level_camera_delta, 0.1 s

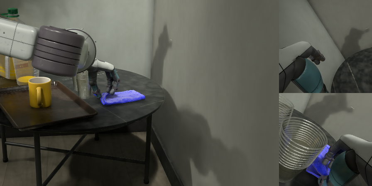R -120 559 1557, 12 99 11, 75 -16 64, 32, tips 21 32 153, 30 84 154, 6 84 154. L -423 145 1779, 10 99 10, -71 14 -69, 119, tips 21 14 152, 30 -130 154, 6 -130 154. Camera 1001, 1 34 94, 100 -4 0

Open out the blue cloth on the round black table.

R500498500500500500501t500500500i500500500m500500500 L500500500
